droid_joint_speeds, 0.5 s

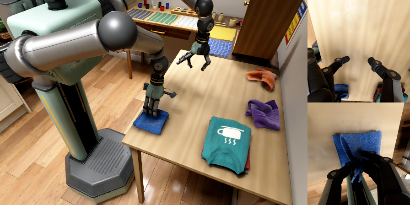R joints 112 -13 -119 97 -71 22 -77, 415 33 856, 0 -28 -96, 1 -96 28, 3, tips 0 -9 144, 23 14 147, 0 12 148, -23 14 147. L joints 125 52 -132 99 -73 18 -47, 529 374 930, -1 0 -100, 100 1 -1, 46, tips 0 32 145, 23 -102 129, 0 -31 146, -23 -103 129. Torso joints 675. Base. Camera 659 -524 1508, -28 66 -70, 92 40 1

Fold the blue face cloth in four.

[-0.06, -0.14, -0.06, -0.16, -0.04, 0.05, -0.04, 1.00, 0.000, 0.000, 0.000, 0.000, 0.000, 0.000, 0.000, 0.000, 0.000, 0.000, 0.000, 0.000, 0.00, 0.00, -0.01, -0.03, -0.01, 0.01, -0.03, 0.64, 0.000, 0.000, 0.000, 0.000, 0.000, 0.000, 0.000, 0.000, 0.000, 0.000, 0.000, 0.000, 0.000, 0.000, 0.000, 0.000]
